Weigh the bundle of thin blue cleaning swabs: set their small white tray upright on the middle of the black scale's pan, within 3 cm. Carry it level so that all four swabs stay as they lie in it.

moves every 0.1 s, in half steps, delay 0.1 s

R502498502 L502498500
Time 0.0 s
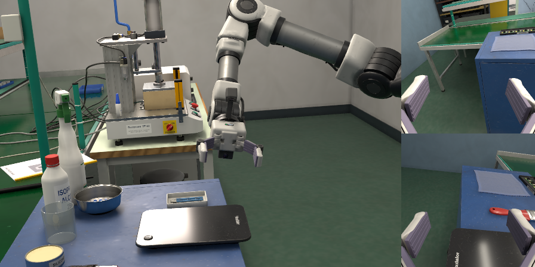C514 R510576490501518402401484496096e529513598 L613568380408509461463522590096e697494417

R502498504502502498500
R497498510506506496500
R491498517513510493500
R484498527519516487500
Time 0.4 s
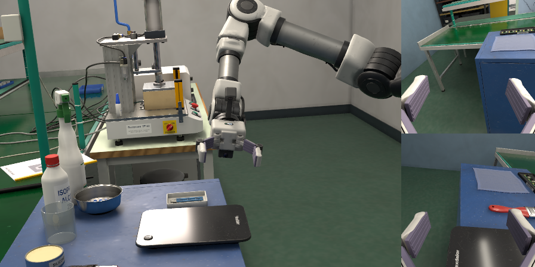C514 R509577491498522402401486499096e530514602 L612568380408509461464522590096e697494417

R479500533525522484500
R479500535528526480500
R479502533530526480500
R477504532530526480500
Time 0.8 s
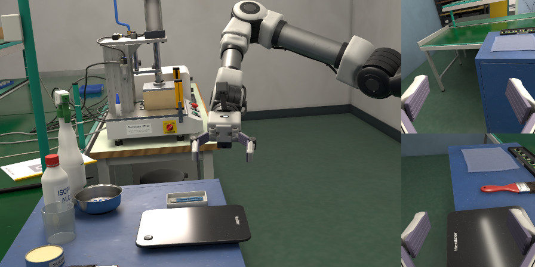C514 R505577497487539409401498513096e533517612 L613568380408509461464522590096e697494417

R477504532529526482500
R479504533527528482500
R479504533527528482500
R479506535525530482500
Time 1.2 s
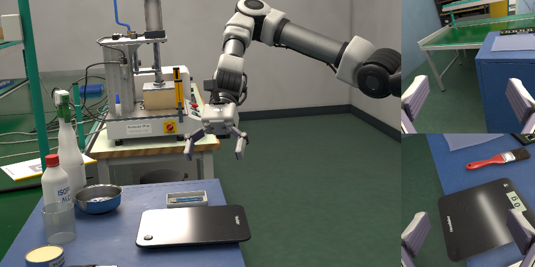C514 R500579503478558421405506532096e535514614 L612568380408509461464522590096e697494417

R481506535525532484500
R481506533523532484500
R481506533523534486500
R481508533521536486500
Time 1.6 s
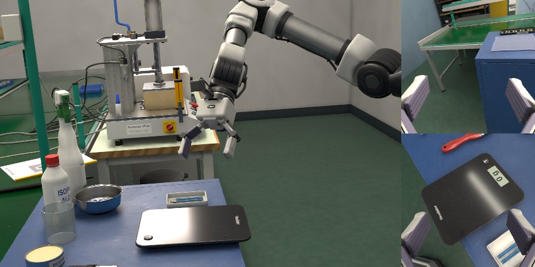C514 R496580510470572437416510552096e537507611 L612568380408509461464522590096e697494417

R483510533519536485500
R486510531517536485500
R486512529515538487500
R486514529515538487500
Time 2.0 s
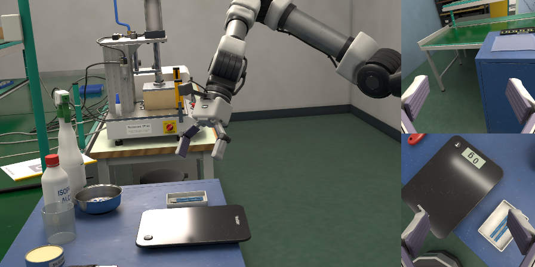C514 R492583516464582455432511573096e538500604 L612568380408509461463522590096e697494417

R486516529513538487500
R486516527513540487500
R488518525513540487500
R490518521513540489500
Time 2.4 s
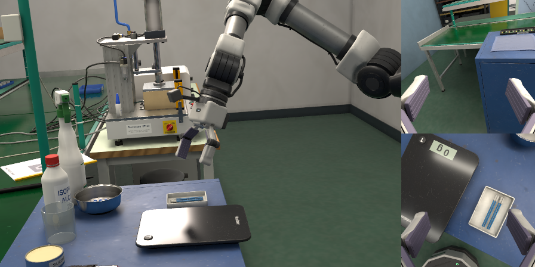C514 R489587521462588472455509589096e539496596 L612568380408509461463522590096e697494417

R493520519513540491500
R493520517513540493500
R495520514513536493500
R497516512511530493500
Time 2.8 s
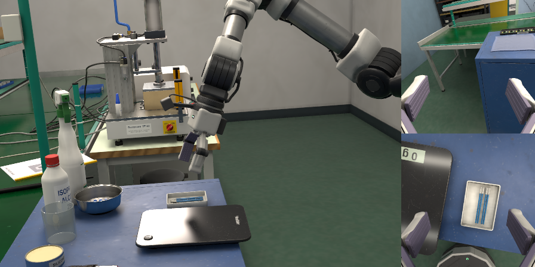C514 R487591524463592490481503598096e538493585 L613568380408509461463522590096e697494417

R499512510508524495500
R499508508504516496500
R500504504502508498500
hold
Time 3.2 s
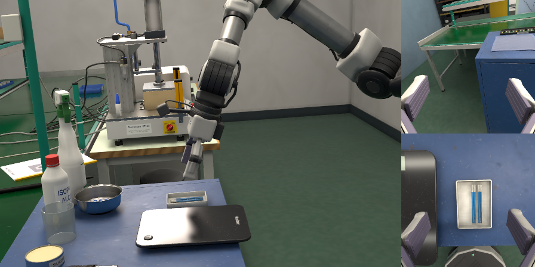C514 R487593525465594498493500600096e538492579 L613568380408509461464522590096e697494417

R502498502
hold
hold
hold
hold
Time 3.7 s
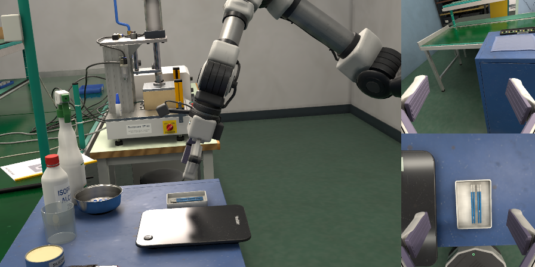C514 R486593525465594498493500600096e538492579 L613568380408509461464522590096e697494417

R504496502
hold
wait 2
R502510506500500500497
R501524512500500500494
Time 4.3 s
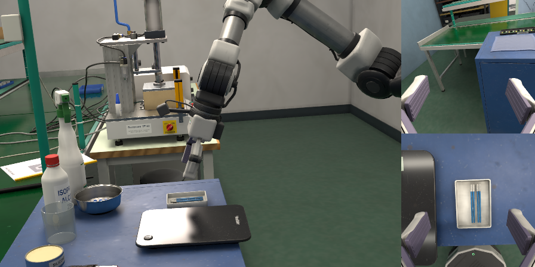C514 R487593526465594498493500600096e538493580 L613568380408509461464522590096e697494417

R499546516
R497560516500500502497
R497560512
R500550506
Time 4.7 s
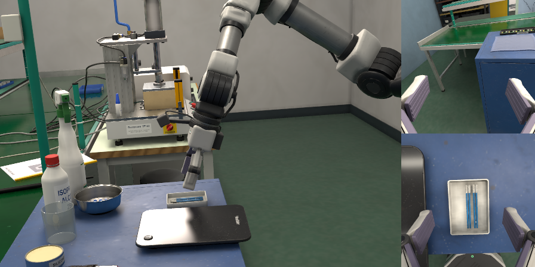C514 R486603528465594498493500600087e533499579 L613568380408509461464522590096e697494417

R502532502
R504518500
R504506502
R504502502500500500497
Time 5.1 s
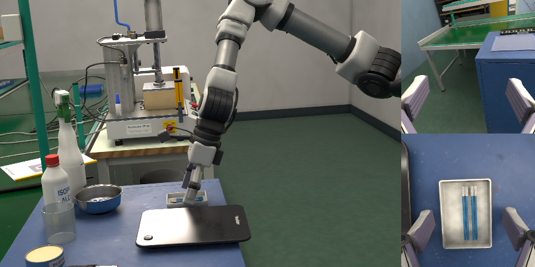C514 R486609528464593498493500600087e532501578 L613568380408509461464522590096e697494417

hold
R502498500500500500477
hold
hold
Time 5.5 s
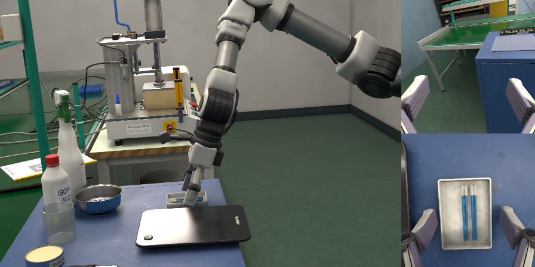C514 R486609528464593498493500600066e532501577 L613568380408509461464522590096e697494417

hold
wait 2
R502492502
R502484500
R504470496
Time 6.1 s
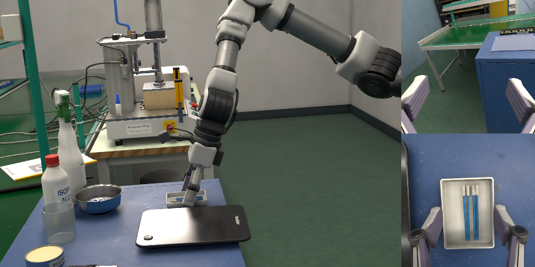C514 R486608528465593498493500600066e532500578 L612568380408509461464522590096e697494417

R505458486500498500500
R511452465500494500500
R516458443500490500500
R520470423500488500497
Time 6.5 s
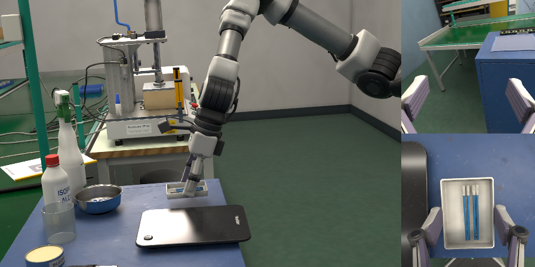C514 R487600522465593497490500599066e536494573 L613568380408509461463522590096e697493417

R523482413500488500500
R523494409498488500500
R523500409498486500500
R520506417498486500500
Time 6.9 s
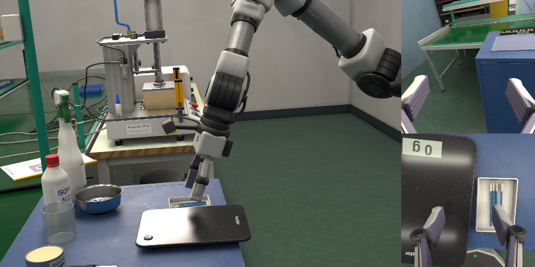C514 R491599505465593494482499598063e543490552 L613568380408509461463522590096e697493417

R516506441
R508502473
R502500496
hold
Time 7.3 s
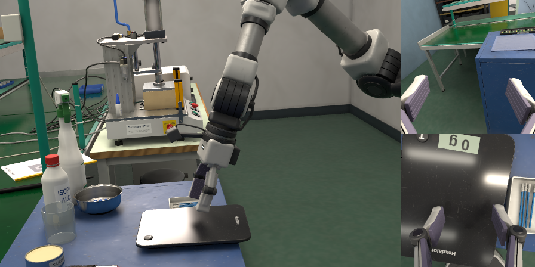C514 R493599497465593493478499598063e546490543 L613568380408509461463522590096e697493417

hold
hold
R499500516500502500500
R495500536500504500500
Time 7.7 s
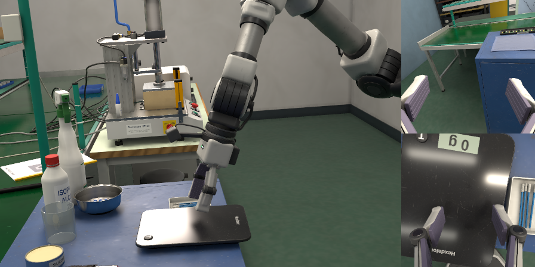C514 R493599498465593493478500598063e545490544 L613568380408509461463522590096e697494417

R489500569500506500500
R485500597500508500500
R481500617500510500500
R481502621500512500500
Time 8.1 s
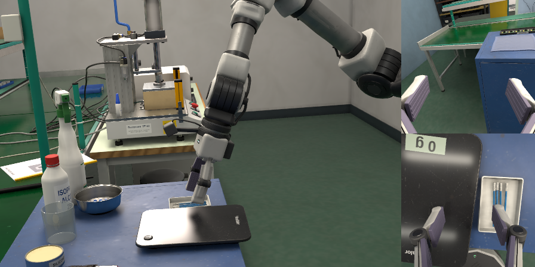C514 R490600514465594494483500599063e539492564 L613568380408509461464522591096e697494417

R482502611500512500500
R485500597502510500500
R489498571502508500500
R495500546
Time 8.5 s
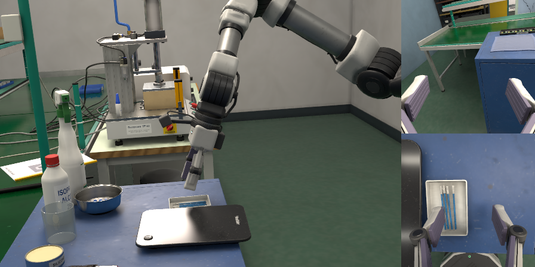C514 R486600533465594495489501599063e534500591 L613568380408509461464522591096e697494417

R498498522
hold
hold
hold
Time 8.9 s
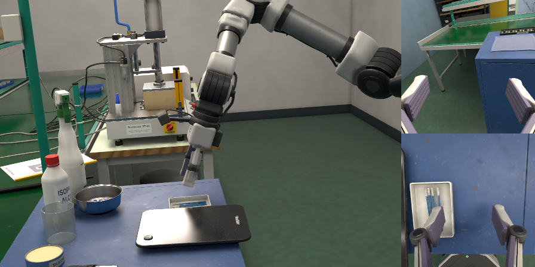C514 R486600535465594496490501600063e534502595 L612568380408509461464522590096e697494417

R502498502
R502504502
R502516500
R502526500502502502500
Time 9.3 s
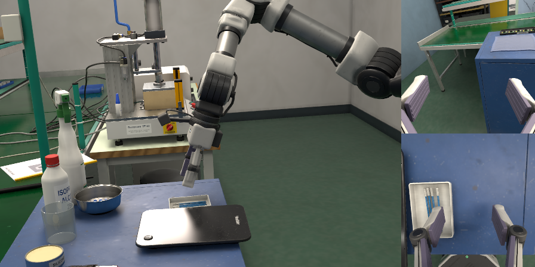C514 R486601536465594496490501600063e533502594 L613568380408509461464522590096e697494417

R502534500
R504530500
R504522502
R504510504
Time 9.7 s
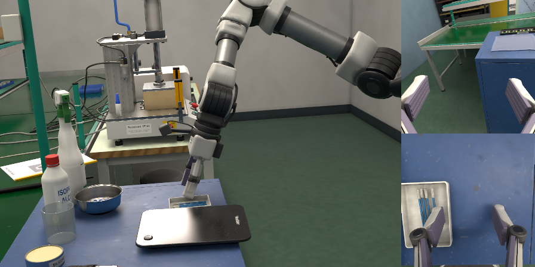C514 R486608535464593497491499600063e531504590 L612568380408509461464522590096e697494417

R502504506
R501500512
R501498518
R500496524
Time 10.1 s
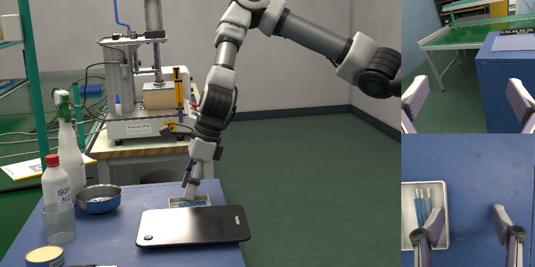C514 R486608537464593497491500600063e531506593 L613568380408509461464522590096e697494417

R500498528
R500498526
R501498518
R501492508
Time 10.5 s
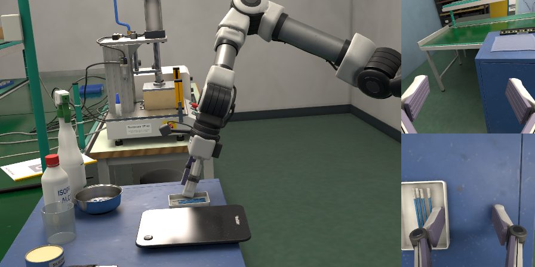C514 R485608542464593497491500600063e531511602 L612568380408509461464522590096e697494417

R504482502
R505468486502500500517
R507454466
R508454448500500500522
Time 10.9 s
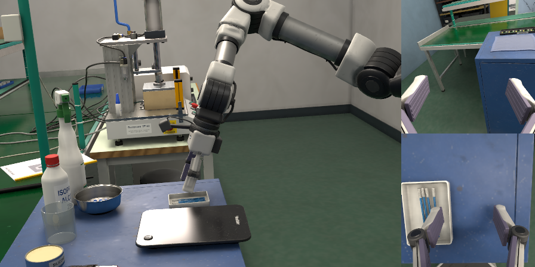C514 R486603539464593498491499600081e533506598 L612568380408509461464522590096e697494417

R509466436
R509482438500500500508
R507492454
R506498474
